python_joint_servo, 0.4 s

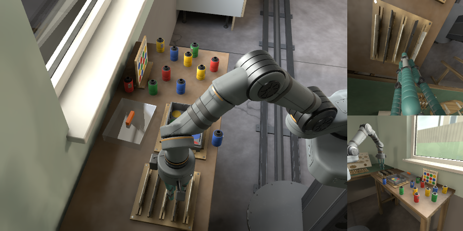R joints -28 -3 40 96 -14 51 47, 542 273 95, 0 -1 -100, -50 -87 1, 21. Torso joints 740. Base. Camera 473 742 1046, 11 -63 -77, -98 -19 1
arm.servo_j([-0.486, -0.046, 0.697, 1.681, -0.248, 0.896, 0.829])
arm.gripper.move(0.021)
torso.move(0.740)
base.move(0.000, 0.000, 0.000)

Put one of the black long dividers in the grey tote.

arm.servo_j([-0.486, -0.043, 0.726, 1.700, -0.223, 0.823, 0.846])
